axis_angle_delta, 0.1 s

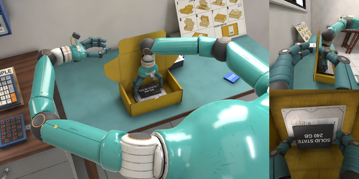R 577 -2 38, -1 1 -100, 1 100 1, 114, tips 0 -66 145, 12 65 147, -12 65 146. L 635 165 289, 14 -98 -14, -99 -13 -3, 24, tips 0 21 145, 12 -20 146, -12 -20 146. Base. Camera -316 377 952, 69 -24 -69, -36 -93 -4

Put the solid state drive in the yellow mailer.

right position: 0.0 0.0 0.0; rotation: -0.95 0.26 -0.17 0.2; gripper: 11.8; thumb: 0.0 -0.1 0.0; index: 0.0 0.3 0.0; middle: 0.0 0.3 0.0
left position: 0.0 0.0 0.0; rotation: -0.45 -0.89 0.04 0.1; gripper: 2.4; thumb: 0.0 0.0 0.0; index: 0.0 -0.1 0.0; middle: 0.0 0.0 0.0
base: 0.0 0.0 0.0
